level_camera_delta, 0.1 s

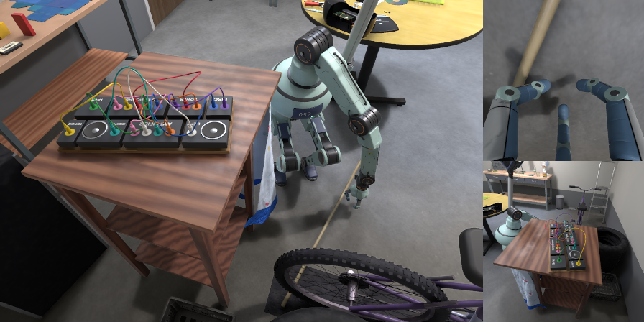R 574 1435 853, 0 100 0, 83 0 -56, 46, tips 0 -31 147, 26 16 147, -27 15 147. Base. Camera 1478, -4 77 63, 100 5 0

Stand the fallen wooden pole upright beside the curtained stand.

R474500464500500500499t500499500i500500500m500500500
